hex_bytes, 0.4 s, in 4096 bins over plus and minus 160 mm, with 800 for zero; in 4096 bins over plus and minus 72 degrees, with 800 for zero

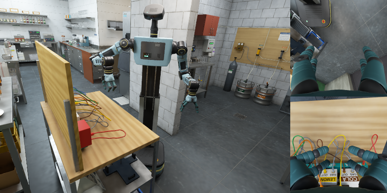R -243 429 1090, 1 100 1, 59 0 -81, 39, tips 19 -28 112, 19 28 112, -19 28 112, -19 -28 112. L 397 587 1156, 0 100 0, 100 0 -7, 112, tips 19 66 131, 19 -66 131, -19 -66 131, -19 66 131. Base. Camera 1540, 2 39 92, 100 -5 0

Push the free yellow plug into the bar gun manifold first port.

done
